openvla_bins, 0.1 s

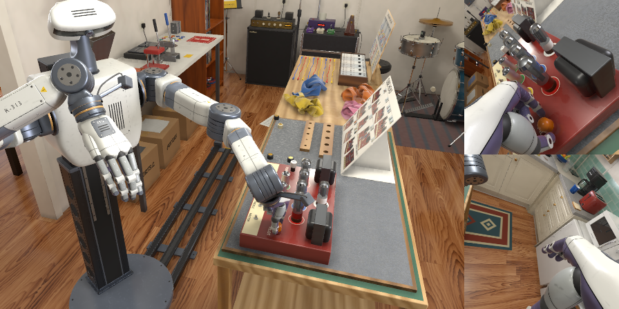R -233 51 788, -2 86 51, 70 38 -61, 96, tips 15 -12 123, 21 106 124, 4 106 125, -13 107 122, -28 104 102. L 127 195 1040, -2 87 48, -42 43 -80, 16, tips 15 -25 124, 15 -69 125, 6 -44 74, -10 -40 66, -22 -39 59. Base. Camera 788, 2 -86 -51

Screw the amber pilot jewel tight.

128 128 128 128 128 128 255 128 128 128 128 128 128 128 128 128 128 128 128 128 128 128 128 128 128 128 128 128 24 128 127 128 128 129 128 128 128 128 128 128 128 128 128 128 128 128 128
